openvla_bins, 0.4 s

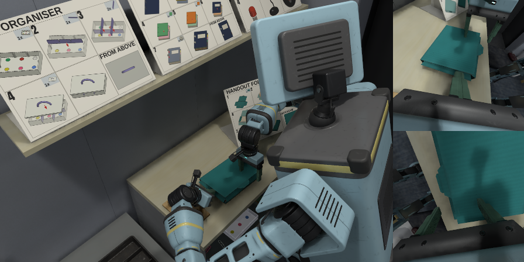R 234 184 1351, 12 81 58, -68 -36 64, 85. L 62 249 1263, 57 7 82, 74 39 -55, 0. Base. Camera 1063, -6 -77 -63

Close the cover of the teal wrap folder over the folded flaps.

128 128 128 128 128 128 198 124 86 165 120 140 132 107 128 128 128
